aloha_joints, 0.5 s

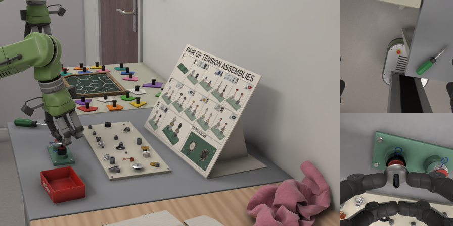R joints 2 -26 26 105 148 113 34, 407 -187 52, 23 8 -97, -31 95 0, 19, tips 18 -17 131, 18 18 131, -18 7 130, -18 -5 130. L joints 0 -51 88 79 110 159 -148, 369 198 201, 0 0 -100, 20 -98 0, 126, tips 18 74 147, 18 -74 147, -18 -74 147, -18 74 147. Torso joints 802. Base. Camera 261 -1535 587, 28 90 -32, 96 -29 2
[0.000, -0.888, 1.535, 1.385, 1.926, 2.773, -2.581, 1.00, 0.018, 0.074, 0.147, 0.018, -0.074, 0.147, -0.018, -0.074, 0.147, -0.018, 0.074, 0.147, 0.034, -0.448, 0.458, 1.834, 2.581, 1.971, 0.593, 0.15, 0.018, -0.017, 0.131, 0.018, 0.018, 0.131, -0.018, 0.007, 0.130, -0.018, -0.005, 0.130, 0.802, 0.000, 0.000, 0.000]

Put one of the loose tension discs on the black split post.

[0.000, -0.887, 1.535, 1.385, 1.926, 2.773, -2.581, 1.00, 0.018, 0.074, 0.147, 0.018, -0.074, 0.147, -0.018, -0.074, 0.147, -0.018, 0.074, 0.147, 0.037, -0.439, 0.429, 1.815, 2.611, 1.914, 0.617, 0.04, 0.018, -0.015, 0.130, 0.018, 0.015, 0.129, -0.018, 0.004, 0.129, -0.018, -0.002, 0.129, 0.802, 0.000, 0.000, 0.000]
